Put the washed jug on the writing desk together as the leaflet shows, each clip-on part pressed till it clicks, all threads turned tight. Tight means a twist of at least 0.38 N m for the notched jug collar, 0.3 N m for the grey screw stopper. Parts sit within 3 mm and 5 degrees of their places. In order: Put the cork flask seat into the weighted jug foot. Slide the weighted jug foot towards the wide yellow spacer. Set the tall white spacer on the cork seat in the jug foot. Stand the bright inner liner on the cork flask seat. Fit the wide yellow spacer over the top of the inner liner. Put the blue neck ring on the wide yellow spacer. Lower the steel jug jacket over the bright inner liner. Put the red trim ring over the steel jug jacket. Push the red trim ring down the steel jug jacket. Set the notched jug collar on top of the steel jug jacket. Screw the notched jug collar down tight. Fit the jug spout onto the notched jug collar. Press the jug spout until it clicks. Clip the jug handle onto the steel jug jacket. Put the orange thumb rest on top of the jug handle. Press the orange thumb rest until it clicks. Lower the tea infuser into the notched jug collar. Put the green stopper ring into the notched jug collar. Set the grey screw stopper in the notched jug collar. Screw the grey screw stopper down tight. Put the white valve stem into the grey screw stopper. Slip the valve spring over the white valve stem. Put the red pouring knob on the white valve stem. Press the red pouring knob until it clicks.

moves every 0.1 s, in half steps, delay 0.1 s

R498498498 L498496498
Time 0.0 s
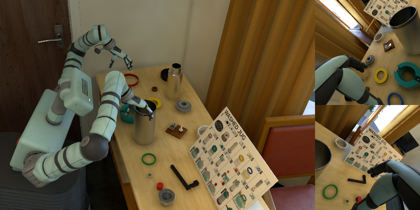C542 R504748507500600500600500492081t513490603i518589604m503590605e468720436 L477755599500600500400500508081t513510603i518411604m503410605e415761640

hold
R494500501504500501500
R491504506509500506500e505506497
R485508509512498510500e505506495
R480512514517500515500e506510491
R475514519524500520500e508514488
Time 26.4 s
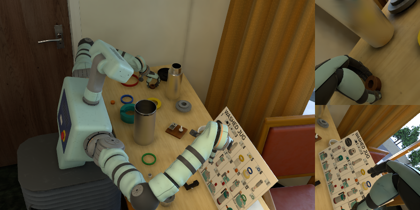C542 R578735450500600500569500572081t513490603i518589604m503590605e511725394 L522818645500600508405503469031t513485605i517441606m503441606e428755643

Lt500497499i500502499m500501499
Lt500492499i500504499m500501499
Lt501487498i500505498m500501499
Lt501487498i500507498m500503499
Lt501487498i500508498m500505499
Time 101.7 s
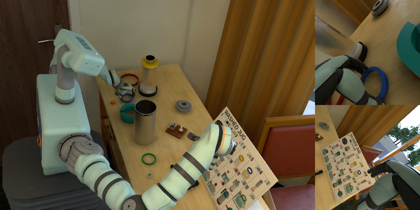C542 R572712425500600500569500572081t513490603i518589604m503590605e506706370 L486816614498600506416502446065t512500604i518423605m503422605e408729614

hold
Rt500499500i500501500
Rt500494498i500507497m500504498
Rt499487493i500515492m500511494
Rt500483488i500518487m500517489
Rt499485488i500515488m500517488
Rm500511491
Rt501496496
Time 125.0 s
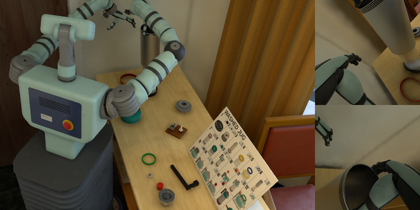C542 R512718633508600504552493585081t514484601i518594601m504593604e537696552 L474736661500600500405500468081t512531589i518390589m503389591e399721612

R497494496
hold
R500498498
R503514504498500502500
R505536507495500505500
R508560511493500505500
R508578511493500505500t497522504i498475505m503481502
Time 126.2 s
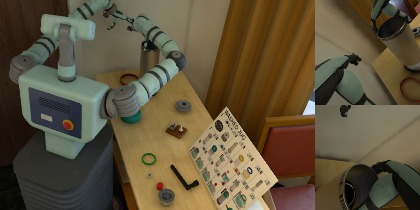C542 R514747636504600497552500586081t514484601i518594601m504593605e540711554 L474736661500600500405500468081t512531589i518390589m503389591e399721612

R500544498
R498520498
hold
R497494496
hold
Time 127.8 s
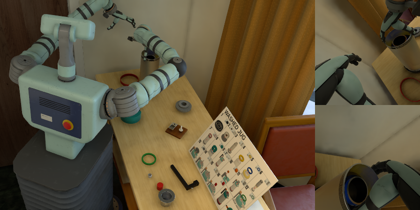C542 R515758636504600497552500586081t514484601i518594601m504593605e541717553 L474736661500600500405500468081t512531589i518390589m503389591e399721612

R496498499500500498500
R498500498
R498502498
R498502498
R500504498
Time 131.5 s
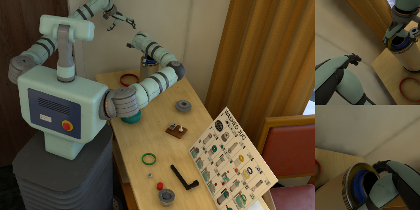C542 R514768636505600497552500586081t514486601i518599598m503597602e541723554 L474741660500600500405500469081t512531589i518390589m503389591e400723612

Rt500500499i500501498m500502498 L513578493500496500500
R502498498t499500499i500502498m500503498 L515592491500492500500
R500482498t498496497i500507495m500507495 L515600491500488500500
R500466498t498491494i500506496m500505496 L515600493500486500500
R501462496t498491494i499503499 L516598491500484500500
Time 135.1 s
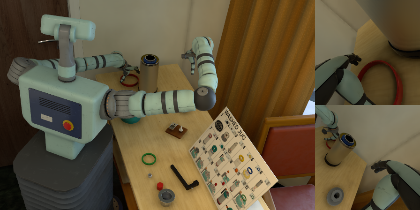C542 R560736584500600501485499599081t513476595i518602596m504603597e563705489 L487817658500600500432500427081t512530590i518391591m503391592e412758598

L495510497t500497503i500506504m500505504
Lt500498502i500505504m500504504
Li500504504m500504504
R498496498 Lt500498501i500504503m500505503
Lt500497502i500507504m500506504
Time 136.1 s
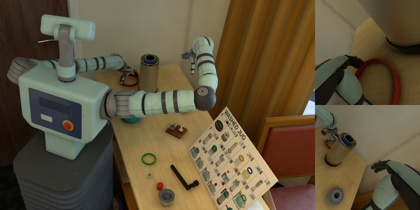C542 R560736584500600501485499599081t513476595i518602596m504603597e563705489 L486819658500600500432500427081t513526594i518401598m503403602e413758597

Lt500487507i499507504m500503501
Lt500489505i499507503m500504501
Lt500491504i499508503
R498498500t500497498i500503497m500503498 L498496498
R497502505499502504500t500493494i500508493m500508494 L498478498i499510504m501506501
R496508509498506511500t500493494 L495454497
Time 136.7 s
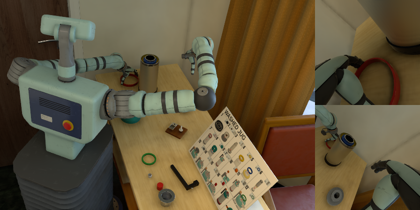C542 R560736584500600501485499599081t513476595i518603596m504603596e563705489 L486819658500600500432500427081t513521597i518401598m503402601e413758597

R494516520498510519500 L491426498500502498500t498494502
R491524528497514525500 L491406498500504498500e469474527
R489532535498516529500 L489394498500506500500
R489536537500516531500 L487388498500506500500
R491538538502516532500 L487386496500508500500
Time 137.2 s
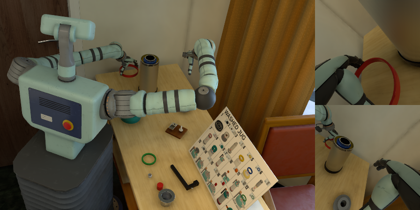C542 R558743592477597499497500600081t513469589i518610589m503611591e564712498 L485796658500600501429501429081t513520597i518401598m503402601e403752605

R491538538502518532500 L491384494498508500500
R491536536504518530500 L499386486498508500500t498496502i500510504m501507502
R491538536504518530500 L508388480500508500500
R493538536506518531500e500534529 L523398473500506500500
R493540534506516531500 L540412464500506500500
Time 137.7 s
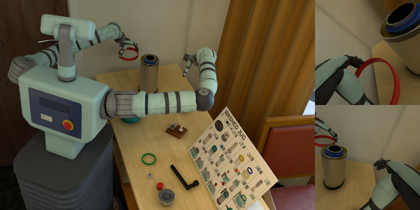C542 R556755603449586507514500599081t513469589i518610589m503611591e565721505 L485766655500600501424501434081t512521598i519401598m504402601e404738609

R492540530506516531500 L558432454500506500500
R488540531508518531500 L573456449498504500500
R484538530510518529500 L582478449500504500500t500496501i498510504
R479538529510518529500 L580496449
R471534526510518531500 L565506458
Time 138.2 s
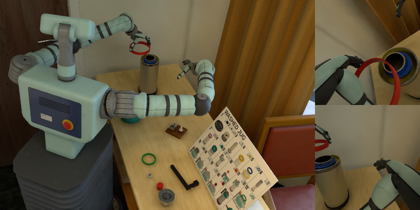C542 R553765612430568521528500596081t513469589i518610589m503611591e564731508 L503753644500600500422500438081t512521597i519401598m504402601e418729603

R462530526512518530500 L547512470
R456528527514518528500e487566507 L523516483
R452526526514518528500 L505518493
R452522526513516526500 L499512496
R456516523513514522500
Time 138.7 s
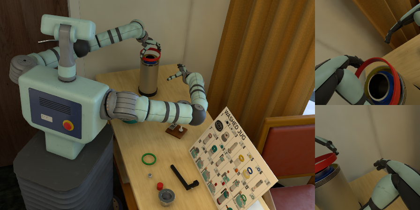C542 R542774621418540541545500589081t513469589i518610589m503611591e560749510 L515758637500600500421500438081t514521597i518401598m504402601e428729597

R462512516507508513500 L495496497t497497501i499512505m500508502
R468508513
R479504508
R492498502502500500500
hold
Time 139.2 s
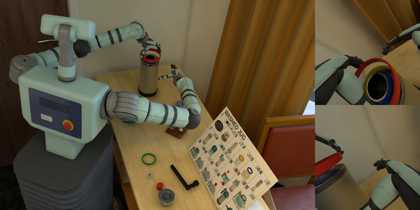C542 R534777626418532547550500587081t513469589i518610589m503611591e558754512 L515758637500600500421500438081t513521597i518401599m503402601e428728597

hold
hold
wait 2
L493496497
hold
hold
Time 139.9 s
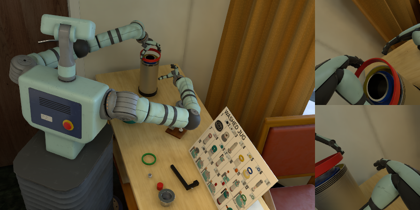C542 R534777626418531547550500587081t513469589i518610589m503611591e558754512 L515758637500600500421500438081t512521597i518401599m503402601e428729597

hold
R485496505t500504504i500495504m500495504
R470496514
R459494520500502500500i500495504m500495504
R454494524t500503502i500495504m500495504
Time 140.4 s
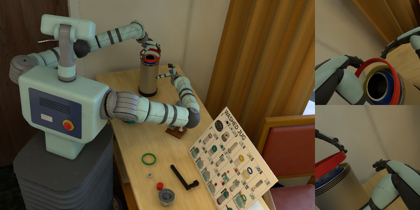C542 R530777628418531547550500587081t513472592i518606593m504607594e558754514 L515758637500600500421500438081t512521597i518401599m503402601e428729597

R450492524i500496504m500495504
R451494522t500502502i500495504m500495504
R461494518t500503502i500494504m500495504
R470496514t500503502i500492504m500495503
R481496508t500503502i500493504m500494503
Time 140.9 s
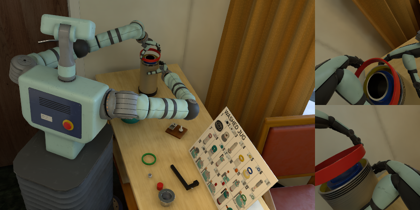C542 R519777634418531548550500586081t513476595i518599599m504599600e557749522 L515758637500600500421500438081t512521597i518401599m503402601e428729597

Rt500504502i500495503m500494503
Rt500504503i500496503m500495503
Rt500504503i500501500m500495503
Rt500504502i500501499m500499500
Rt500504501i500500499m500500499
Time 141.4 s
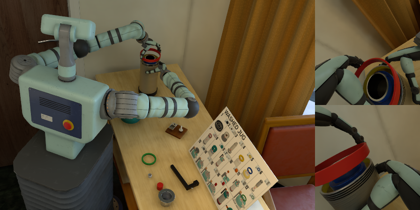C542 R518777635418531548550500586081t513482600i518595602m504592604e557748524 L515758637500600500421500438081t512521597i518401599m503402601e428729597

R495496497498500500500t500507503i500500499m500501499
Rt500503502
Rt501501500i500492503m500499500
hold
L495502497498500498500
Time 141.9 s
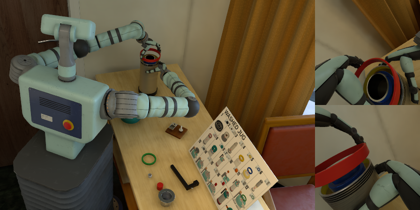C542 R518776635418531548550501586081t512483600i518593603m504593603e557747524 L515758637500600500421500438081t512521597i518401599m503402601e428729597

R493498497i500496502 L495506497
L495506495498500498500
L493506493
Rt500502501i499496501 L493508495
L495508497
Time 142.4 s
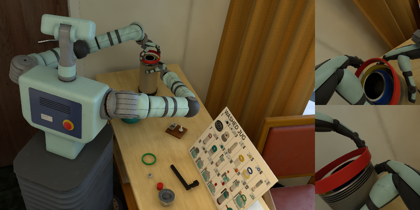C542 R518776635418531548550501586081t513484600i518592603m504592603e557747524 L514761636501600499421500438081t512521597i518401599m503402601e427731597

Rt500502501 L497508496
L495506497
L495506497t499497501m501508502
L496510499
L496496499
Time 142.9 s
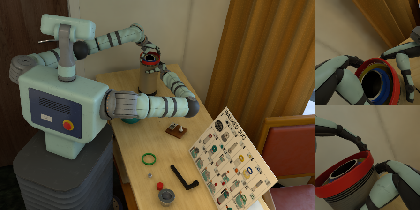C542 R518776635418531548550501586081t513485600i517592603m504592603e557747524 L514763636500600498421499438081t512521597i518401598m503402601e427732597

hold
R498496500
hold
hold
hold
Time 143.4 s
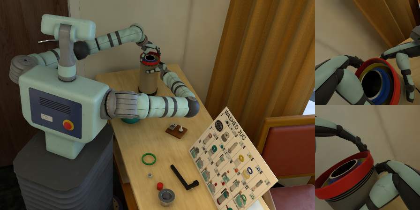C542 R518776635418531548550501586081t513485600i517592603m504592603e557747524 L515763636501600498421500438081t513521597i518401599m503403601e427732597

hold
L495494497
L495492497
L495492497
hold
L495500497
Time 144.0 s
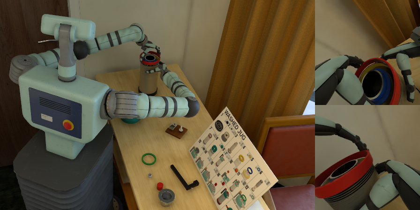C542 R518776635418531548550501586081t513485600i517592603m504592603e557747524 L515762636501600499421500438081t513521597i518401599m503403601e427731597

L495506497
L495508497
L495508497
L495508497
L495506497
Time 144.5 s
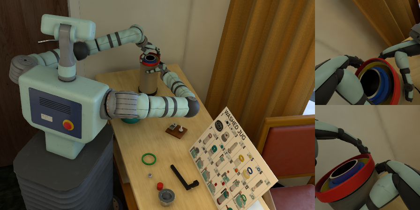C542 R518776635418531548550501586081t513485600i517592603m504592603e557747524 L514765636501600498421500438081t513521597i518401599m503403601e427733597

hold
hold
Lt497497501i499511504m501507502
Lt499499501i500505502m501503501
Lt500501500i500499500m500500499
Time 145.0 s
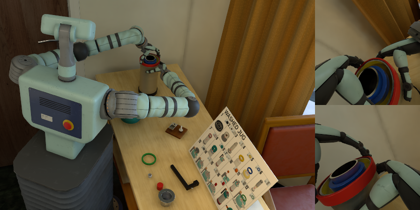C542 R518776635418531548550501586081t513485600i517592603m504592603e557747524 L514766636501600499421500438081t512521598i518401598m503402601e427734597

Lt499501499i500499499m500499499
Lt499501499i500499499m500498499
Lt499502498i500499499m500498499
Lt499504497i500497497m500497497
Lt501508494i499491493m500490492
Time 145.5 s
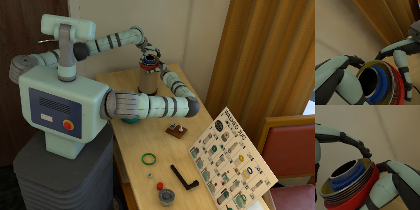C542 R518776635418531548550501586081t513485600i517592603m504592603e557747524 L514766636501600499421500438081t512523596i519398597m503399600e427734597

Li499492493m500490492
Lt501505495
hold
hold
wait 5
L495482497
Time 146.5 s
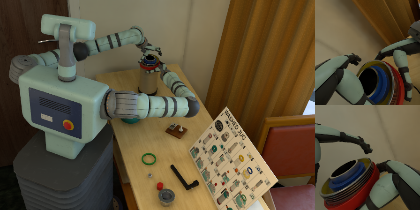C542 R518776635418531548550501586081t513485600i517592603m504592603e557747524 L514766636501600499421500438081t513532589i518390589m503389591e427734597

L495464497
R495510497 L495456497
R495528497 L493458497498498498500
R494548499t498502501i501496502 L489470504495496495500
R494566499 L482484512490494492500
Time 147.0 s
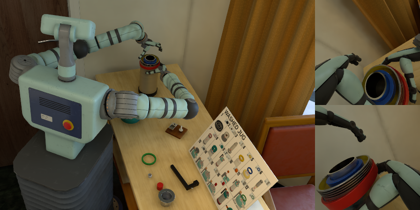C542 R518779635418531548550501586081t513485601i518593602m504593603e556751523 L514758636501600498422500438081t513532589i518390589m503389591e427730597

R496574499 L469496520483492487500
R496576499 L456500527478490480500
R494578499t499501500i499495502 L447510529475488476500
R496578499 L442520528475486476500
R496568499 L442528526475486476500
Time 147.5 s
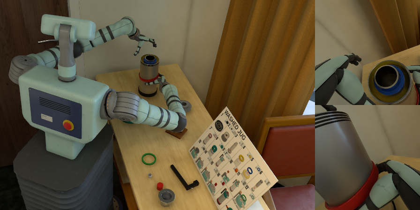C542 R518799635418531548550501586081t513484601i519593603m504592603e544771522 L506758642517597482427500431081t513532589i518390589m503389591e417736603

R495550497 L444534525477488476500
R495530497 L447540523477488476500
Rt500502501i499495502 L449546518476486474500
L451552518478488472500
L453556518478488472500
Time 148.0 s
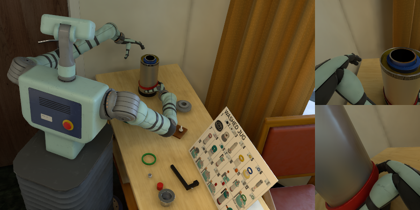C542 R518811635418531548550501586081t513484600i519593603m504592603e535780523 L493768648542584465437499422081t513532589i518390589m503389591e400752605

L458558515478488474500
L464562511480488471500
L471566508482490471500
L480570504482490471500
L499568496482488469500
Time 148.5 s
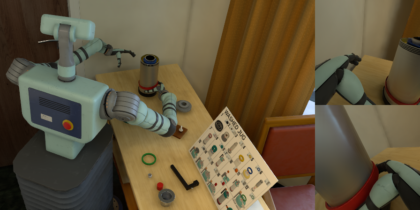C542 R518811635418531548551501586081t513484601i519593603m504592603e535780523 L483785652566561457445500416081t513532589i518390589m503389591e391769598

L516564489482488469500
L529552480484492473500
L538536474487492478500
L538522474491494485500
L533514479
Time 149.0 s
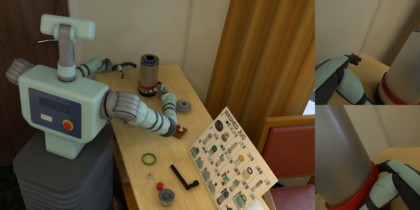C542 R518811635418531548551501586081t513484601i519593603m504592603e535780523 L489800649583534456453500412081t513532589i518390589m503389591e399777589

L522506485
Rt501502500i498495502
hold
hold
hold
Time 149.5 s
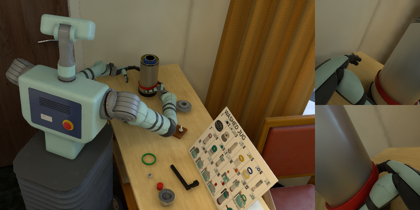C542 R518811635418531548551500586081t513485600i518593602m504592603e535780523 L494803646584531456454499411081t513532589i518390589m503389591e403777587

hold
hold
L498494498
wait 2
R498500498t500501501i500495502
R502500500t500501500i500498501
Rt499500500i500501500
Rt499499499i500502499m500501499
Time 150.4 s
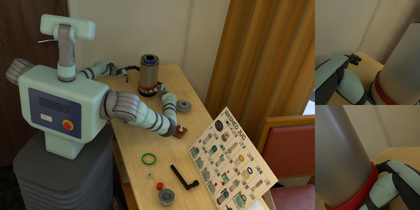C542 R518811635418531548550501586081t514484600i518593603m504592603e535780523 L494803646584531456454499411081t513532589i518390589m503389591e403777587

Rt498498499i500503498m500503498
Rt499498499i500504498m500504498
Rt500497498i500505496m500505497
R499496496t499492495i500516488m500510494
R514490489t499488491i500517486m500514490
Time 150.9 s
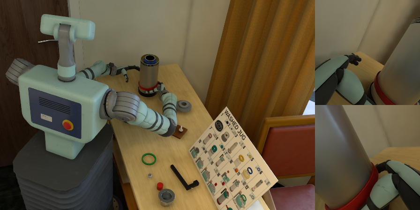C542 R519812635418531548550501586081t513480598i518596601m504597600e535780523 L494803646584531456454499411081t513532589i518390589m503389591e403777587

R533486479t500490492i500511490
R552482465t501495494m500507495e528486476
R565478458
R558478464500496498500
R545482471497492496500
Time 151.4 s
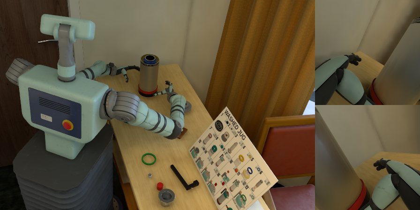C542 R532808628418532547550501586081t513469589i518610590m504610591e541777518 L494803646584531456454499411081t513532589i518390589m503389591e403777587

R534482475494486491500 L498496498
R527480474493478483500
R520476469492474479500
R511470463492472479500
R498468462494470479500
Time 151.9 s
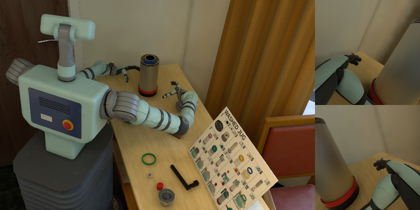C542 R540804619416545530534501594081t513469589i518610590m504611591e548770516 L495803647584531456454499411081t513532589i518390589m503389591e403777587

R486470462494470479500
R478472464495472476500
R472474463497470476500
R466476464498470478500e519466494
R465480466500470478500
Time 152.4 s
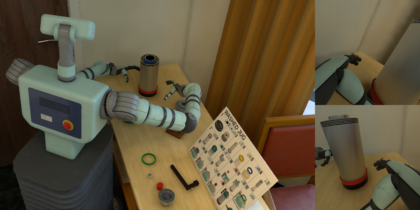C542 R535797607424565503504500600081t513469589i518610590m504611591e557758511 L495803646584531456454499411081t513532589i518390589m503389591e403777587

R463482467502470477500
R459486467502470477500
R455490468502470477500
R455492468504470477500
R455494468505470476500
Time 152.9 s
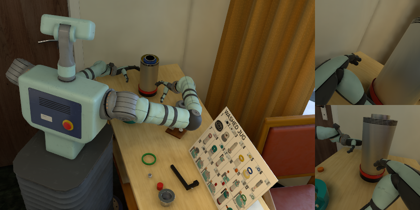C542 R526795599441579487479500598081t513469589i518610590m504611591e559753509 L495803646584531456454499411081t513532589i518390589m503389591e403777587

R453498471508472478500
R451502471508472480500
R451506471510470480500
R452508473510470480500
R452510475510472480500
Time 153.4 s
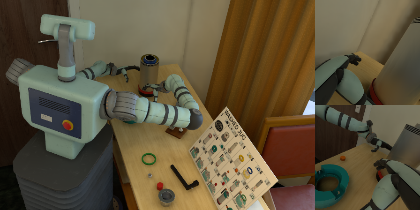C542 R514797590464591481452500588081t513469589i518610590m504611591e560751509 L495803646584531456454499411081t513532589i518390589m503389591e403777587

R451512477513472481500
R451516477515472481500
R451516477516472480500
R451518479517472482500
R453518481515472485500
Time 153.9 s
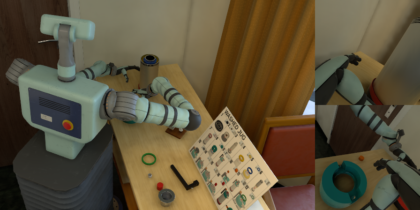C542 R502802584487598487430500572081t513469589i518610590m504611591e559754510 L495803646584531456454499411081t513532589i518390589m503389591e403777587

R458518482516472487500
R465516487514476489500
R474514491513482491500
R485514495507490495500
R493514497504496497500
